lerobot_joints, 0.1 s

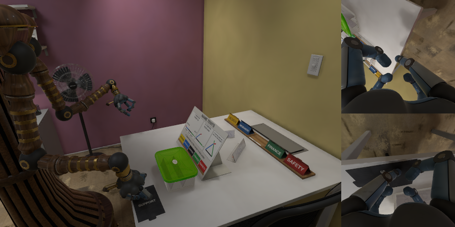R joints 17 -14 22 111 20 -92 -70, 398 -450 19, 22 14 -96, 80 53 27, 15, tips 0 0 179, 35 0 132, 0 34 132, -34 0 132. L joints 5 5 16 106 37 -105 -44, 597 249 155, 23 -56 -80, -76 41 -51, 15, tips 0 0 179, 35 0 132, 0 -35 132, -34 0 132. Torso joints 453. Base. Camera 229 -1194 814, 42 81 -42, 88 -48 -5
{"right_j1.pos": 17.3, "right_j2.pos": -14.1, "right_j3.pos": 21.7, "right_j4.pos": 110.9, "right_j5.pos": 19.8, "right_j6.pos": -92.1, "right_j7.pos": -70.1, "right_grip.pos": 7, "right_thumb_x.pos": 0.0, "right_thumb_y.pos": -0.2, "right_thumb_z.pos": 178.7, "right_index_x.pos": 34.6, "right_index_y.pos": 0.2, "right_index_z.pos": 131.8, "right_middle_x.pos": -0.2, "right_middle_y.pos": 34.0, "right_middle_z.pos": 132.0, "right_ring_x.pos": -34.0, "right_ring_y.pos": 0.2, "right_ring_z.pos": 131.9, "left_j1.pos": 4.9, "left_j2.pos": 4.7, "left_j3.pos": 16.2, "left_j4.pos": 105.6, "left_j5.pos": 37.3, "left_j6.pos": -105.2, "left_j7.pos": -44.0, "left_grip.pos": 8, "left_thumb_x.pos": 0.0, "left_thumb_y.pos": 0.2, "left_thumb_z.pos": 178.6, "left_index_x.pos": 34.5, "left_index_y.pos": -0.4, "left_index_z.pos": 132.3, "left_middle_x.pos": 0.0, "left_middle_y.pos": -34.5, "left_middle_z.pos": 132.2, "left_ring_x.pos": -34.2, "left_ring_y.pos": -0.2, "left_ring_z.pos": 132.1, "t1.pos": 453.3, "forward.pos": 0.0, "left.pos": 0.0, "turn_left.pos": 0.0}

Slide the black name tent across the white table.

{"right_j1.pos": 15.8, "right_j2.pos": -16.5, "right_j3.pos": 17.8, "right_j4.pos": 112.5, "right_j5.pos": 19.5, "right_j6.pos": -90.2, "right_j7.pos": -65.2, "right_grip.pos": 11, "right_thumb_x.pos": 0.0, "right_thumb_y.pos": -6.8, "right_thumb_z.pos": 182.1, "right_index_x.pos": 34.6, "right_index_y.pos": 0.2, "right_index_z.pos": 131.7, "right_middle_x.pos": -0.2, "right_middle_y.pos": 34.1, "right_middle_z.pos": 131.9, "right_ring_x.pos": -34.0, "right_ring_y.pos": 0.3, "right_ring_z.pos": 131.8, "left_j1.pos": 4.9, "left_j2.pos": 4.7, "left_j3.pos": 16.2, "left_j4.pos": 105.6, "left_j5.pos": 37.3, "left_j6.pos": -105.2, "left_j7.pos": -43.9, "left_grip.pos": 8, "left_thumb_x.pos": 0.0, "left_thumb_y.pos": 0.4, "left_thumb_z.pos": 178.7, "left_index_x.pos": 34.4, "left_index_y.pos": -0.5, "left_index_z.pos": 132.8, "left_middle_x.pos": 0.0, "left_middle_y.pos": -34.6, "left_middle_z.pos": 132.1, "left_ring_x.pos": -33.9, "left_ring_y.pos": -0.4, "left_ring_z.pos": 132.7, "t1.pos": 453.0, "forward.pos": 0.0, "left.pos": 0.1, "turn_left.pos": 0.0}
